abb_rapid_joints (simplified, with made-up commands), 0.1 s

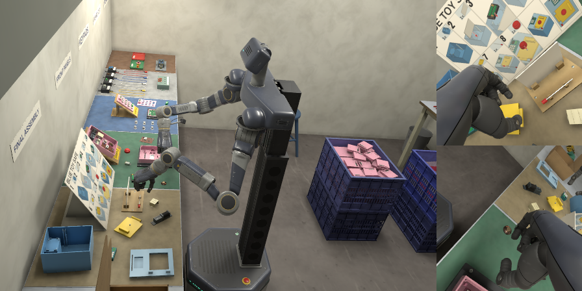R joints 54 51 -86 93 84 -78 -64, 407 -117 94, 0 0 -100, -13 99 0, 20, tips 17 24 107, 16 74 108, 6 44 74, -10 40 66, -21 39 60. L joints 61 49 -78 104 37 -74 23, 511 219 149, -1 -1 -100, -99 15 1, 18, tips 15 -24 124, 15 -70 126, 6 -43 74, -10 -40 66, -21 -39 59. Torso joints 613. Base. Camera 459 1558 1255, -16 -83 -53, -99 10 13
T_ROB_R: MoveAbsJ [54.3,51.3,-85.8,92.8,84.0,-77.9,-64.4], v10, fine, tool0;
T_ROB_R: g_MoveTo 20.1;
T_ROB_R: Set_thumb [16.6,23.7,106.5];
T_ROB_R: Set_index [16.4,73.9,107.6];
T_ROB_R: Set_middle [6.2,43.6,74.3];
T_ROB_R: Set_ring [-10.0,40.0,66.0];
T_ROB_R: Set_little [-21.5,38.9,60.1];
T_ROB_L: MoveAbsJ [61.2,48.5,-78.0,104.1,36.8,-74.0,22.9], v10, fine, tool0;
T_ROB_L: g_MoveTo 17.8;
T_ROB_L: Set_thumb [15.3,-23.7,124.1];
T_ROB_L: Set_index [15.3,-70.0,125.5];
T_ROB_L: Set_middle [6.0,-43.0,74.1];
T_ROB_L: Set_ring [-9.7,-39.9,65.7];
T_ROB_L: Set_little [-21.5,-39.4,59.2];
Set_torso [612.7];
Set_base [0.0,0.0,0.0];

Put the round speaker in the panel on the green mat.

T_ROB_R: MoveAbsJ [45.5,53.9,-84.3,85.6,89.5,-82.3,-76.9], v400, fine, tool0;
T_ROB_R: g_MoveTo 14.1;
T_ROB_R: Set_thumb [16.6,26.7,106.5];
T_ROB_R: Set_index [16.4,71.9,107.6];
T_ROB_R: Set_middle [6.1,43.5,74.8];
T_ROB_R: Set_ring [-10.3,40.0,66.0];
T_ROB_R: Set_little [-21.2,38.7,60.6];
T_ROB_L: MoveAbsJ [64.0,49.7,-75.7,98.0,36.9,-71.3,21.4], v400, fine, tool0;
T_ROB_L: g_MoveTo 17.6;
T_ROB_L: Set_thumb [15.4,-23.7,124.1];
T_ROB_L: Set_index [15.2,-69.6,125.4];
T_ROB_L: Set_middle [5.9,-43.1,74.4];
T_ROB_L: Set_ring [-9.7,-39.8,65.7];
T_ROB_L: Set_little [-21.3,-39.4,59.2];
Set_base [0.0,-0.2,0.0];
